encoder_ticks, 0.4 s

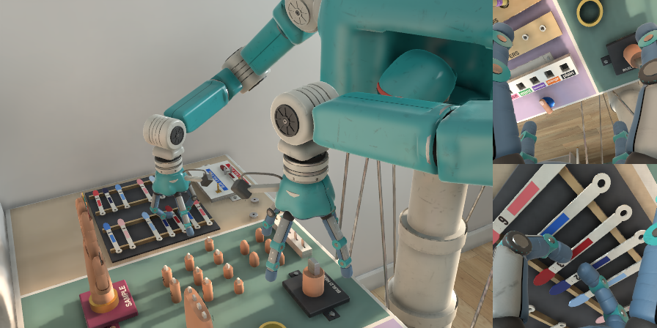R joints -16 52 -4 106 49 -82 28, 251 -497 20, 0 0 -100, 95 -31 0, 13, tips 0 -13 111, 91 0 113, 0 13 111, -96 0 108. L joints 85 14 -81 94 -97 82 6, 350 -46 211, 0 0 -100, 0 -100 0, 126, tips 0 73 123, 73 0 123, 0 -73 123, -73 0 123. Torso joints 574. Base. Camera 817 310 666, -62 -62 -47, -69 72 -4
1861,2635,2006,3255,2602,1119,2367,13,0,-13,111,91,0,113,0,13,111,-96,0,108,3013,2208,1124,3112,949,2984,2115,126,0,73,123,73,0,123,0,-73,123,-73,0,123,574,0,0,2048

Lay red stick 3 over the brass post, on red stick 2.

1866,2625,1995,3237,2592,1132,2364,12,0,-13,111,95,0,109,0,13,111,-96,0,108,3012,2208,1124,3112,949,2984,2115,126,0,73,123,73,0,123,0,-73,123,-73,0,123,574,0,0,2048
